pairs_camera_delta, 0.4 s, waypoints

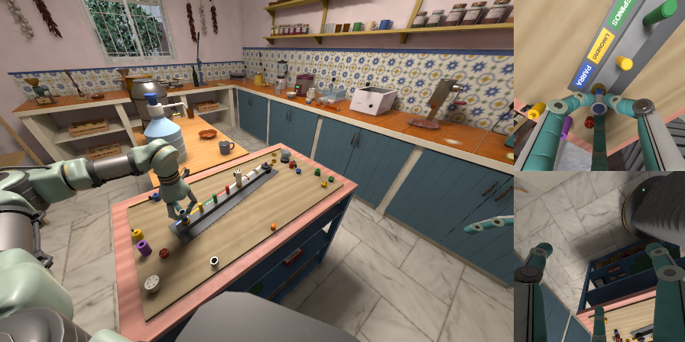R 480 173 303, 0 81 59, -95 -19 26, 142, tips 0 -82 147, 71 41 147, -71 41 147. L -267 149 619, 0 81 59, 93 -22 30, 17, tips 0 16 146, 14 -8 146, -16 -9 147. Base. Head 19 36. Camera 588, 0 -81 -59

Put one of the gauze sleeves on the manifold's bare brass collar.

R: position x=+0 y=+0 z=+0 | L: position x=+0 y=+22 z=+16 grip=-15 thumb thumb_x=+0 thumb_y=-8 thumb_z=-3 index index_x=-12 index_y=+5 index_z=-6 middle middle_x=+11 middle_y=+7 middle_z=-6 | base forward=+0 left=+0 turn_left=+0.0
